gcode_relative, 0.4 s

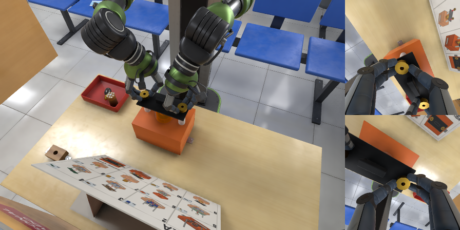R 500 -29 190, 1 -4 -100, 46 -88 4, 20, tips 0 -19 145, 12 18 146, -12 18 146. L 519 95 191, -3 3 -100, 76 -65 -4, 21, tips 0 20 145, 12 -19 146, -12 -18 146. Base. Camera 888 181 693, -54 -17 -82, -28 96 -2

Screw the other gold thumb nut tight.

T1 G91 G1 X0.6 Y0.2 Z0.5 A0.0 B0.3 C-50.0 S3.8
T1 M100 (thumb) 0.0 7.6 -3.9
T1 M100 (index) 0.0 -6.2 -2.8
T1 M100 (middle) 0.0 -5.7 -1.8
T2 G91 G1 X-1.6 Y-0.8 Z0.4 A-0.2 B0.2 C-49.8 S3.8
T2 M100 (thumb) 0.0 -10.8 -6.4
T2 M100 (index) 0.0 8.8 -3.4
T2 M100 (middle) 0.0 9.0 -3.4
